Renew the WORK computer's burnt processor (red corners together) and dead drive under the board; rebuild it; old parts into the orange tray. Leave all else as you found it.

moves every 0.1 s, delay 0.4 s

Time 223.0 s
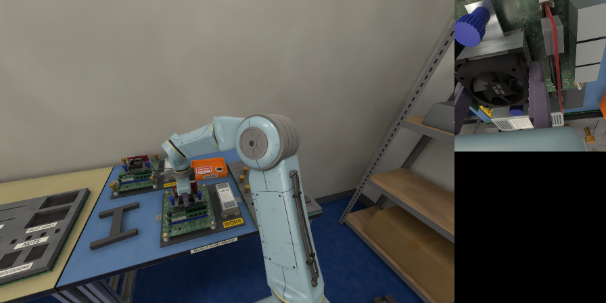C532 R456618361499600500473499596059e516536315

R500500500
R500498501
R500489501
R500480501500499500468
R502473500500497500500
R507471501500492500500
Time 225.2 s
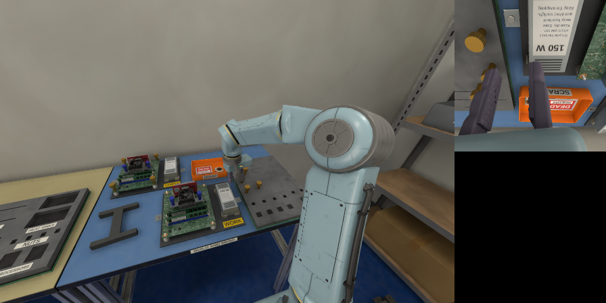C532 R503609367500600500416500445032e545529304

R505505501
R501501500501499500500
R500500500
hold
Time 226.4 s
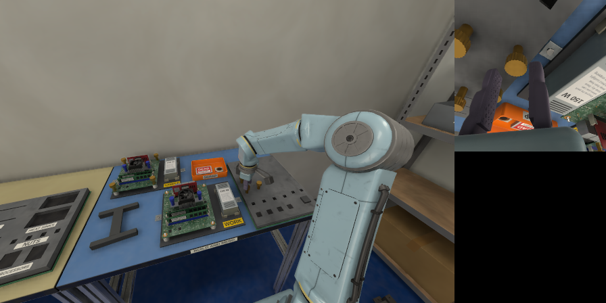C532 R516620368500600500454500411032e556533307

R500500500
R500500500500500500487
hold
hold
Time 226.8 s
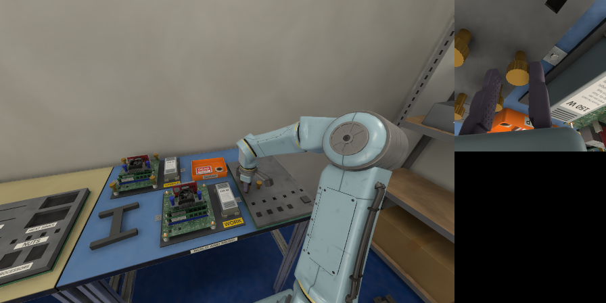C532 R516623370500600501454500411032e557534309

hold
hold
R500500500500500500495
hold
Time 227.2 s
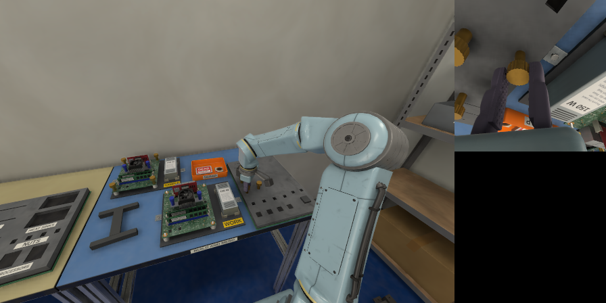C532 R516623370500600501454501411023e558534310

hold
R500493500
R499486500500499500500
R495480501500492500500
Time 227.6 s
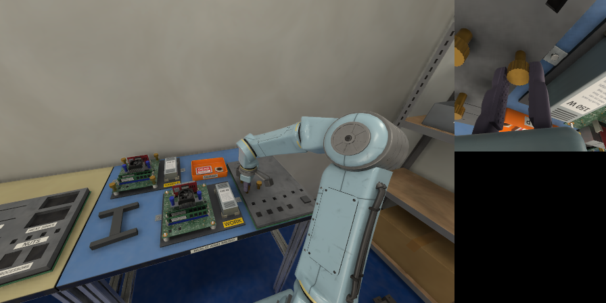C532 R516623370500600501454501411022e558534310

R489479503500483500500
R481482505500470500500
R474489507500459500500
R470492509500454500500e502514525
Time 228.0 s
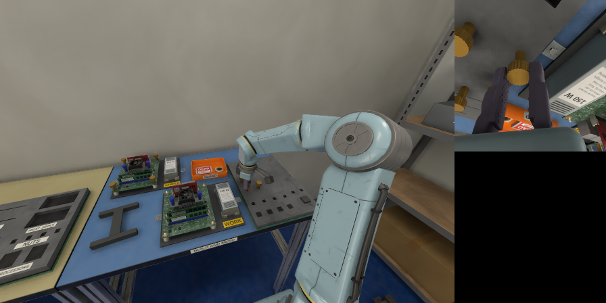C532 R516618370500600501456501410022e557533308

R470494508500454500500
R471496508500454500500
R471497508500454500500
R471497508500454500500
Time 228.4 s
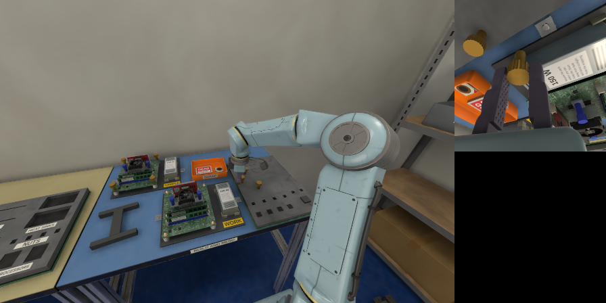C532 R507612372500600501505501400022e556535311

R471498508500454500500e490516524
R470500508500453500500e488517525
R471501508500454500500e485516523
R471503507500453500500e483516521
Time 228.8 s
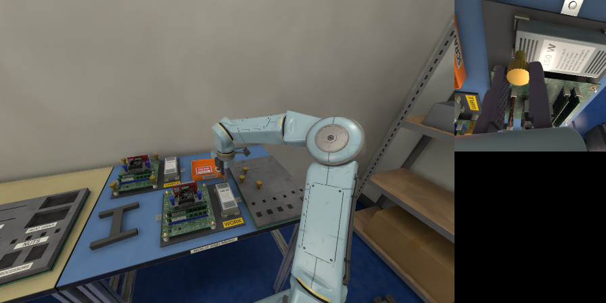C532 R494610375500600500568500427022e555541322

R473506507500456500500e483516519
R481509506500469500500
R489511503500482500500
R496508501500492501500
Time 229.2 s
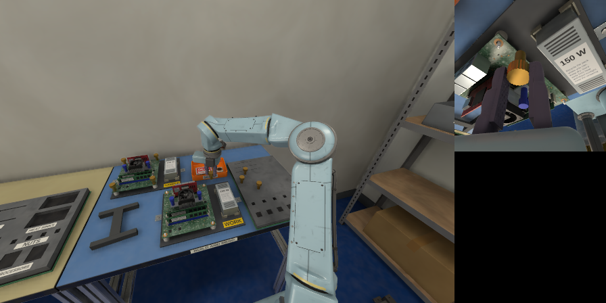C532 R481610379500600500599500490022e549548332

hold
R500500500
hold
R500501500
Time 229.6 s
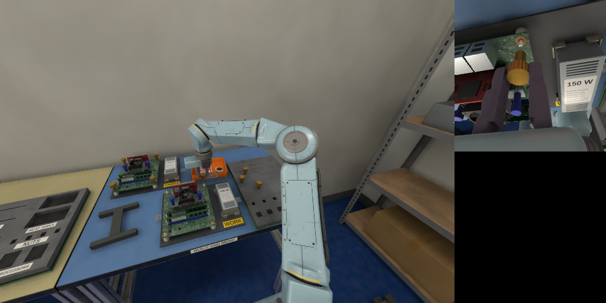C532 R473613381500600500595500531022e543553339

R501505500
R500509500
R500510500
R500509500
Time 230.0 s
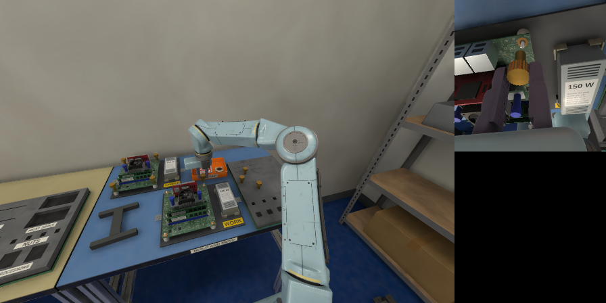C532 R473614381499600500595501531022e543554339

R500508501
R500507500
R500504500
hold
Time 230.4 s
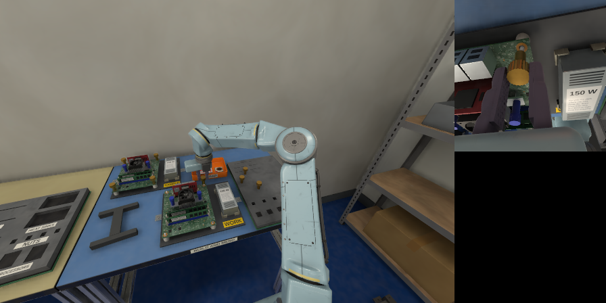C532 R473617381499600500595501531022e544555340

hold
R500500499499512500500
R500501498499526500500
R499501496500537500500e488483486
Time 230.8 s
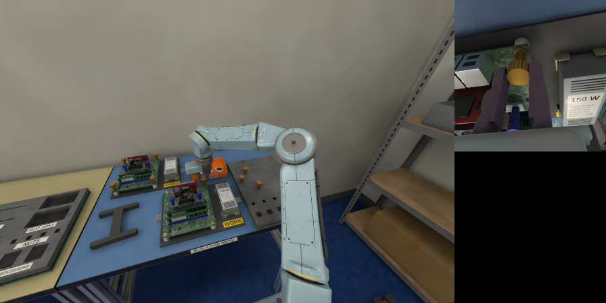C532 R473620381499600500595500531022e544556341

R499501496500545499500e478472475
R498501496500549499500e479477478
R498500496500550499500
R497500497500549500500
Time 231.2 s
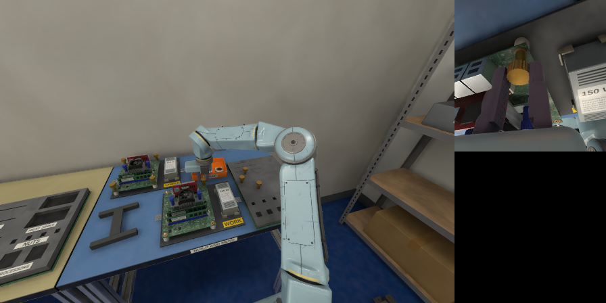C532 R473620380499600500600501505022e543555341

R496500497500550500500
R495500498500551499500
R495500499500552499500
R495500500500552500500e488496494
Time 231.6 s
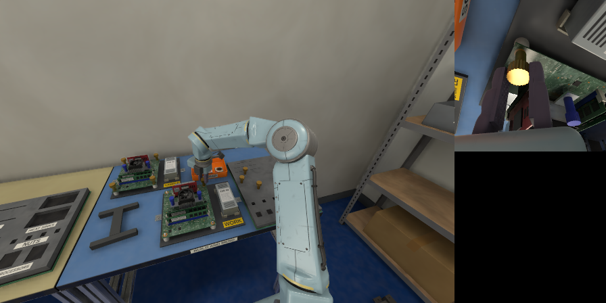C532 R473620379499600500577501436022e536546332

R495500501500552500500e489497496
R495500502500552500500
R495500503500553500500
R496500504500553500500
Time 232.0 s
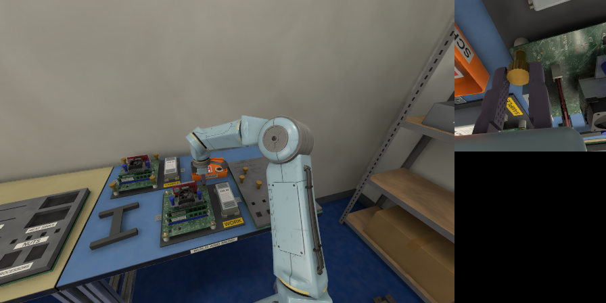C532 R471620378499600500510500401022e530542328

R497500504500554500500
R498500505500555500500
R499500505500554500500e489500498
R500500505500554500500e491500498
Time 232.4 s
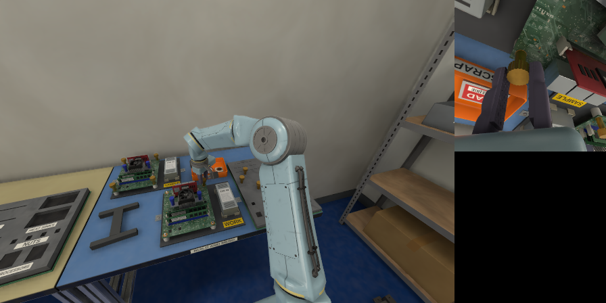C532 R469620378499600500436500423022e525541325

R501500505500554500500
R502500505500555500500
R503500504500554500500
R503500504500554500500
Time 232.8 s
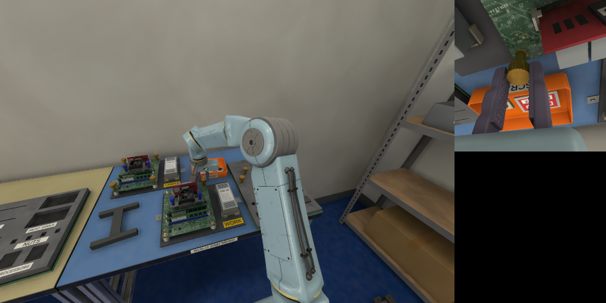C532 R468620380500600500400500495022e519540323

R504500503500555500500
R505500502500554500500
R505500501500553500500e494498495
R505500500500554500500e495498495
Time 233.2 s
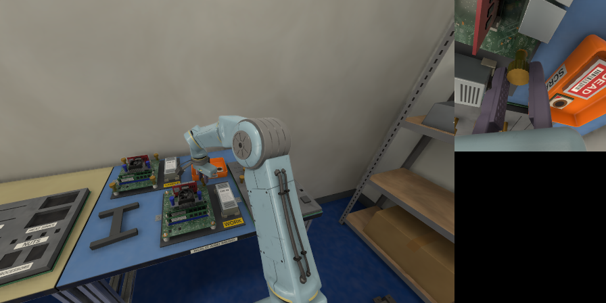C532 R469620382500600500429500571022e514540321

R505500499500554500500
R504500498500554500500
R504500497500552500500
R503499497500543500500
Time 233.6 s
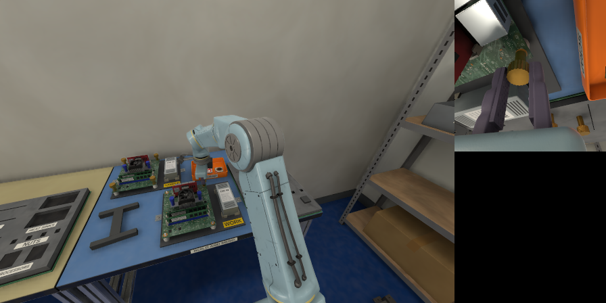C532 R471620383500600500504500600022e510539319

R501499498500531500500
R501499499500517500500
R500499499500506500500
hold
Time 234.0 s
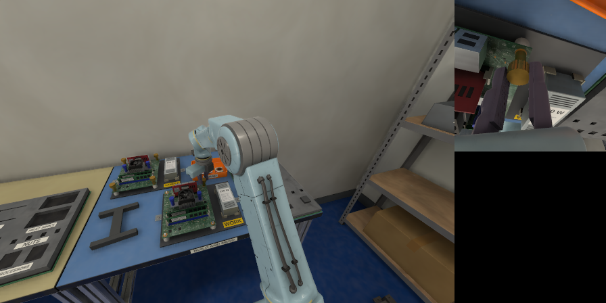C532 R473620382499600500574500567022e506538315

hold
R500500500500500500510
R500500500500500500507
hold
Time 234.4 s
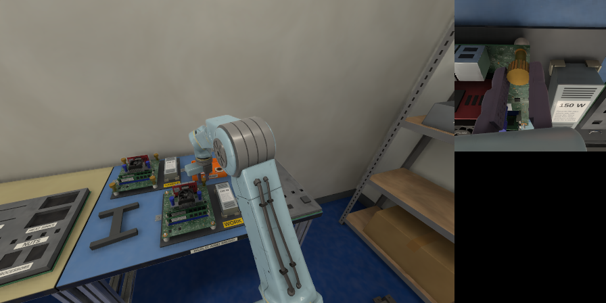C532 R473620382499600500587501549022e505538314

hold
R500500501500493500500
R500500503500482500500
R499500505500468500500
R497500505500455500500
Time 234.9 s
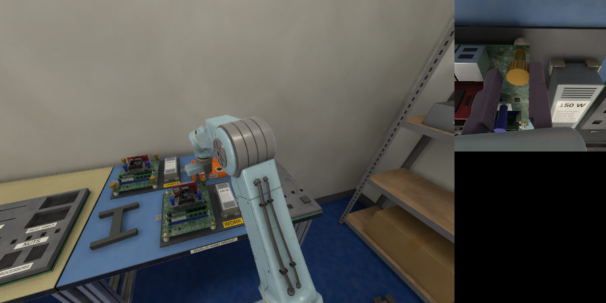C532 R473620382499600500587500549029e505538314

R495500503500448500500e511503510
R494500502500447500500
R494500502500447500500
R493500500500446500500
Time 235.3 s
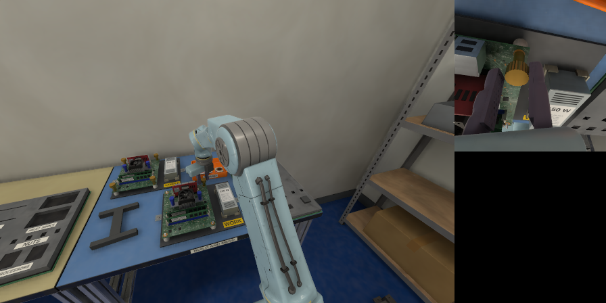C532 R473620383500600500571500571029e506538315

R494500498500445500500
R494500497500446500500
R495500496500445500500
R496500495500446500500e511502506
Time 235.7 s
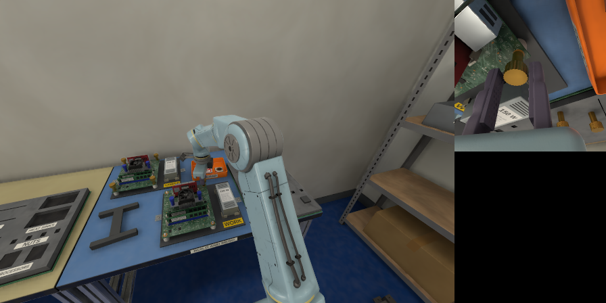C532 R470620384499600500498500600029e510539319

R497500494500446500500e512502506
R498501493500446499500e511501505
R500501493500446499500
R501500494500445500500
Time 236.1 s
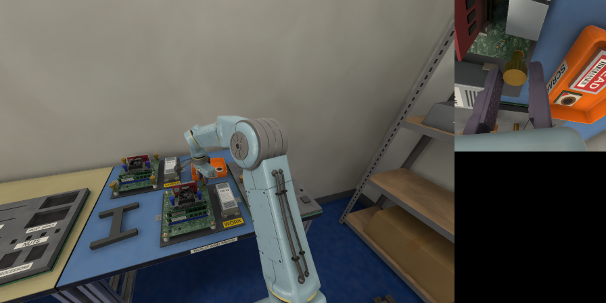C532 R468620383499600500424499565029e513540321

R502500494500446500500
R503500494500446500500
R505500495500445500500
R506500496500446500500e516502506
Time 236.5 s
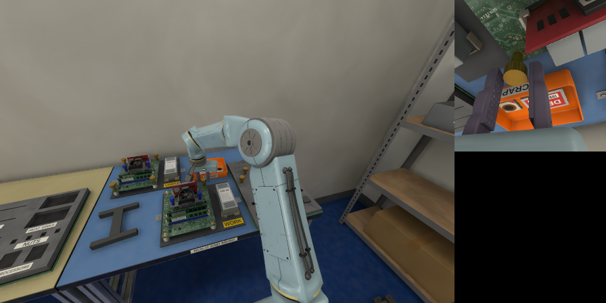C532 R467620380500600500401500488029e519541324

R506499498500448500500e517504507
R506500499500449500500
R506501500500449500500
R506500501500449500500
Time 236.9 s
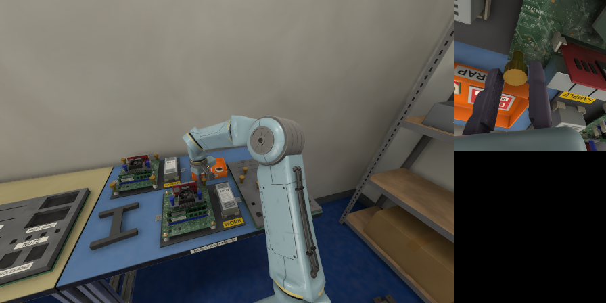C532 R469620377500600500442500419029e524541325

R506500503500450500500
R505500503499450500500
R504500504499450500500e513509511
R503500505500450501500e515512513
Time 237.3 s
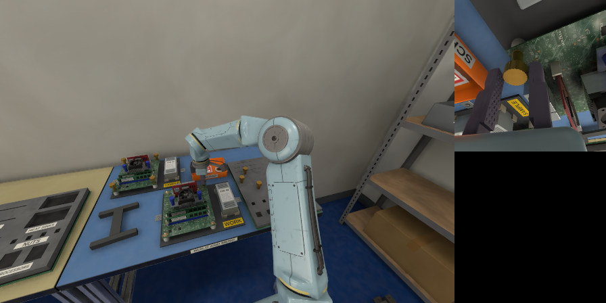C532 R471620377500600500517500402029e531542328

R502501506500450500500e521522522
R501501506500448500500e526534531
R500500506500453500500e521532527
R498499504500463500500e508519515
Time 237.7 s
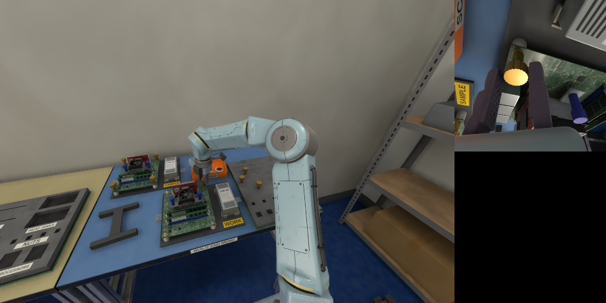C532 R473620378500600500581500441029e536545331

R496500502500477500489
R498501501500490500500
hold
hold
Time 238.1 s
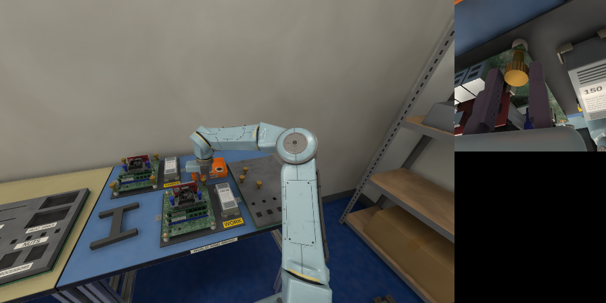C532 R474620381500600500599500512029e545557342

hold
R500500499500500500494
hold
hold
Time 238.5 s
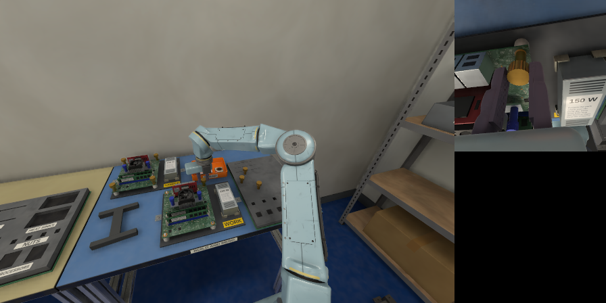C532 R473620381500600500594500533022e545559343

R500500498499512500500
R500500497499526500500
R500501496500539500500e489480484
R499501495500548500500e476465470
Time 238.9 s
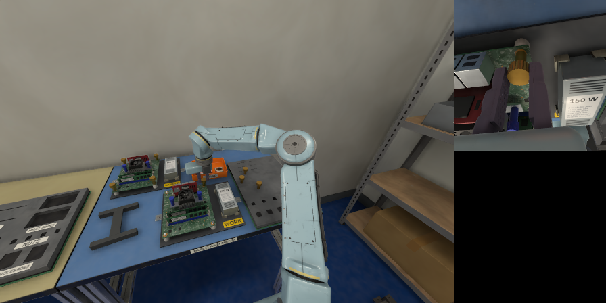C532 R473620381500600500594500533022e545559343

R498501495500551499500e474469471
R498500495500551499500
R497500496500552500500
R496500497500551500500
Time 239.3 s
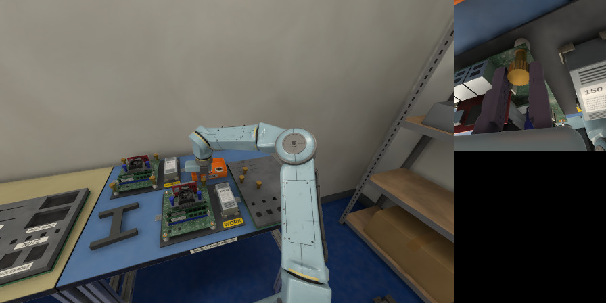C532 R473620380499600500600501498022e543555340

R495500498500551499500
R495500498500552499500
R494500499500552500500
R494500501500553500500e488497495
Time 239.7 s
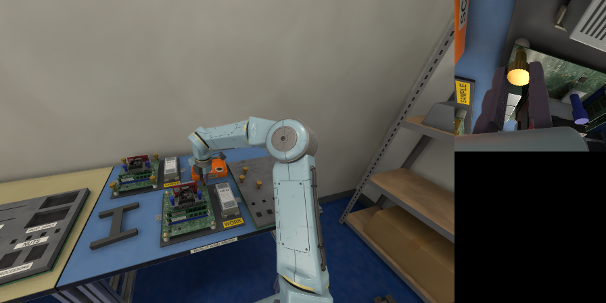C532 R473620379499600500569501428022e535545331

R495500502500553500500
R495500503500553500500
R495500504500554500500
R496500504500554500500
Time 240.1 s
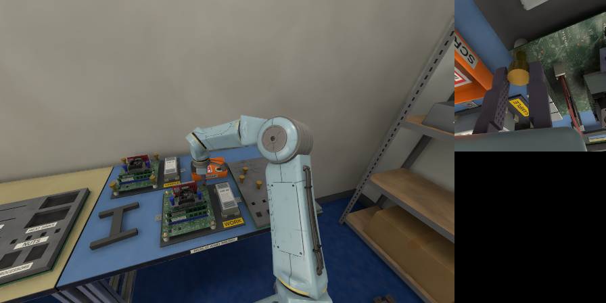C532 R471620378500600500498500400022e529542327

R497500505500554500500
R498500506500553500500e490500498
R500500506500553500500
R501500506500553500500
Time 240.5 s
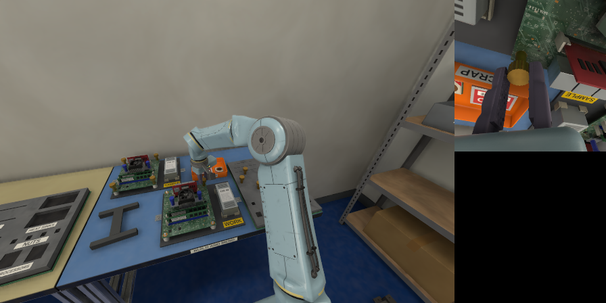C532 R469620378500600500426500433022e523541325

R502500505500554500500
R503500505500555500500
R504500504500556500500
R505500503500557500500e492499496
